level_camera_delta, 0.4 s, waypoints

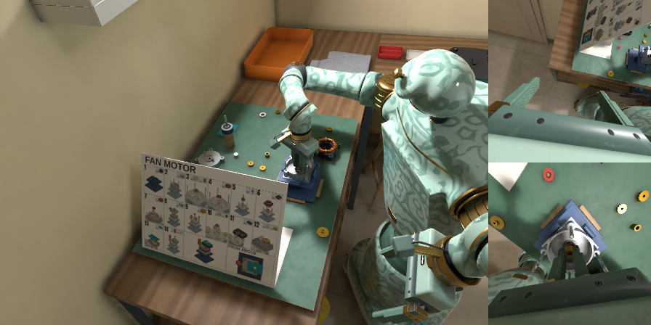R 90 788 738, 0 100 0, -63 0 78, 15. L 184 593 259, -47 86 19, 37 -1 93, 110. Base. Camera 1728, -8 72 69, 99 11 0

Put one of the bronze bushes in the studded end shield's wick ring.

R500503500500500500495 L500500500 B500500500
